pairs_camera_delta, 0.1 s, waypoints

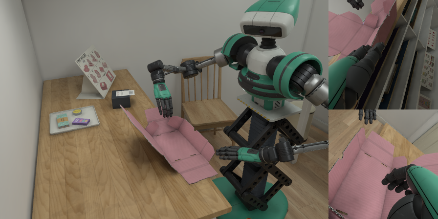R 11 3 1295, 4 88 47, 31 43 -85, 81, tips 15 -1 125, 21 96 126, 4 94 126, -12 96 122, -27 93 108. L 314 242 1106, -24 76 60, 79 51 -34, 29, tips 57 -104 74, 27 -143 97, 5 -153 102, -17 -145 97, -39 -123 85. Base. Camera 1605, -2 -88 -47

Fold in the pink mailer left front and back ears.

R: position x=+10 y=+36 z=-26 rotation rx=+0.4 ry=-1.5 rz=-0.3 grip=-4 thumb thumb_x=+0 thumb_y=+2 thumb_z=+0 index index_x=+0 index_y=-1 index_z=+0 middle middle_x=+0 middle_y=+0 middle_z=+0 ring ring_x=+0 ring_y=-3 ring_z=+0 little little_x=-1 little_y=+2 little_z=-1 | L: position x=+5 y=-4 z=+49 rotation rx=+0.2 ry=-0.9 rz=-0.8 grip=+1 thumb thumb_x=+0 thumb_y=+0 thumb_z=+0 index index_x=+0 index_y=+0 index_z=+1 middle middle_x=+0 middle_y=+0 middle_z=+0 ring ring_x=+0 ring_y=+1 ring_z=+1 little little_x=+0 little_y=+0 little_z=+0 | base forward=-1 left=+0 turn_left=+0.0
